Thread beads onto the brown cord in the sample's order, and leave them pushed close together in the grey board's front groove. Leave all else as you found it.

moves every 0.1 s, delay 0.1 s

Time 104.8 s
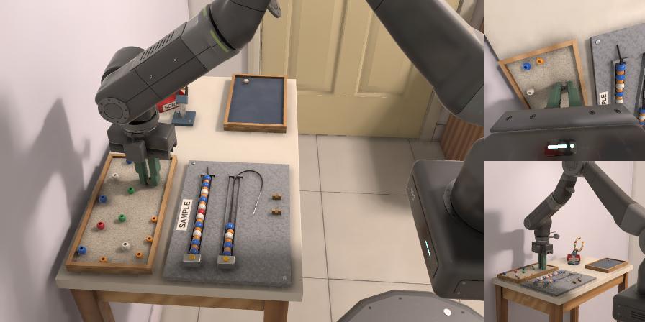C541 R457658416500600500597500478013e520536394

R522480506500493501500
R540488510500489500500
R550494512500486499500
R552497513501485499500
R553499513501484500500
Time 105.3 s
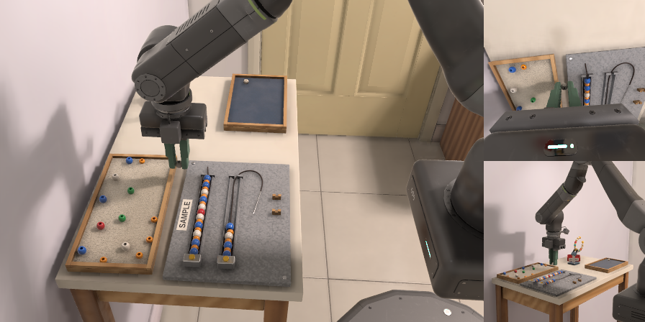C541 R473651420500600500600500495013e530525396

R553499513500484500500
R552499513500485500500
R548500512500486499500
R537502509500489499500
R524505506500493500500
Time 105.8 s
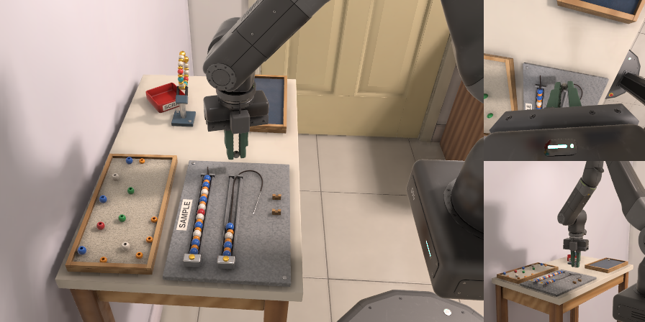C541 R500651427499600500597501522013e542515400

R512509503
R505512501501499500500
R501513500
R501511499
R500506499500500500500
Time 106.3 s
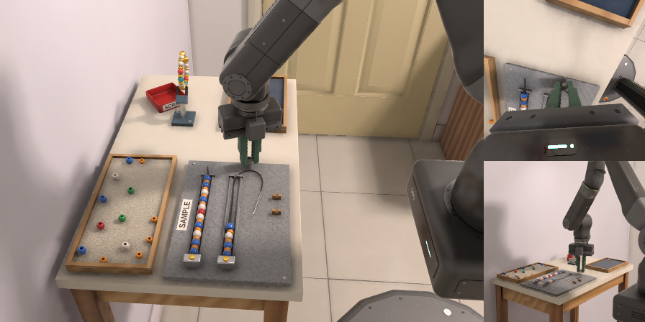C541 R504657428499600501596500527013e541516402

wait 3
R501499500
hold
R501501500
R501502499499500500510
R501502499499500500507
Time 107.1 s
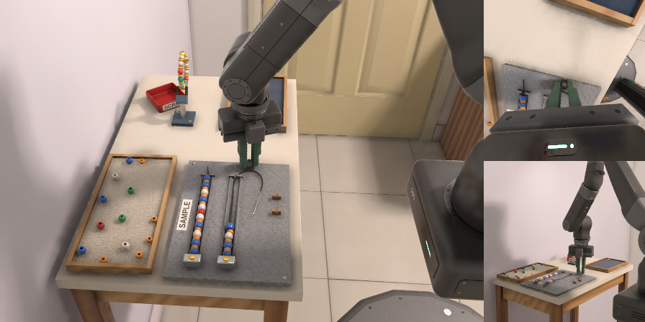C541 R504658428500600501596500527013e539517402

R501500500500500500500
hold
hold
hold
hold
